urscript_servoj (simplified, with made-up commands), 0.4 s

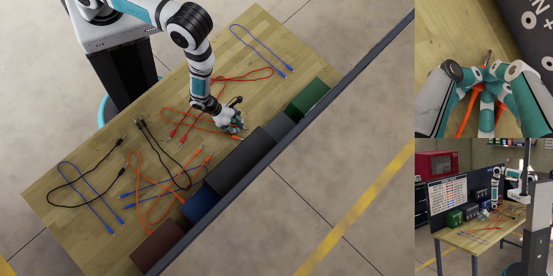R joints -35 74 106 -18 -45 109, 488 368 28, 43 57 -71, 62 -75 -22, 5, tips 0 -8 143, 9 -2 144, 5 7 143, -5 14 146, -12 -9 146. Torso joints 932. Base. Camera 868 15 1351, -27 15 -95, 37 93 4
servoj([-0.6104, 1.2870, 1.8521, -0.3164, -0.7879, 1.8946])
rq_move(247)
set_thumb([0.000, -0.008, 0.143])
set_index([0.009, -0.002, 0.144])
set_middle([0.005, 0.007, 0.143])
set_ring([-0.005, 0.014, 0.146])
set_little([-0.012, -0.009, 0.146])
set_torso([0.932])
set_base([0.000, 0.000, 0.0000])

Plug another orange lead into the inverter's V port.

servoj([-0.5909, 1.2201, 1.9382, -0.3132, -0.8093, 1.8872])
rq_move(255)
set_thumb([0.000, 0.002, 0.136])
set_index([-0.007, 0.003, 0.132])
set_middle([-0.004, -0.007, 0.132])
set_ring([0.004, -0.006, 0.132])
set_little([0.007, 0.004, 0.131])
set_base([0.000, 0.000, 0.0001])
